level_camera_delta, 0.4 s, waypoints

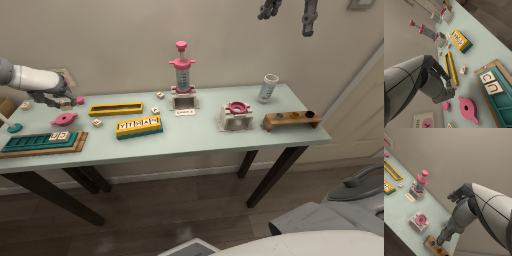R 193 111 405, 0 100 0, -35 0 94, 104, tips 9 -10 133, 25 112 135, 7 113 135, -11 113 131. L -408 350 414, -15 94 32, -94 -3 -35, 13, tips 15 -31 133, 17 -71 135, 7 -49 68, -11 -46 60. Base. Camera 448, 0 75 67, 100 0 0

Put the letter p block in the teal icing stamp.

R500500500500500500500 L462508439507469500487t502477492i503523492m500501501r500501501 B500500500
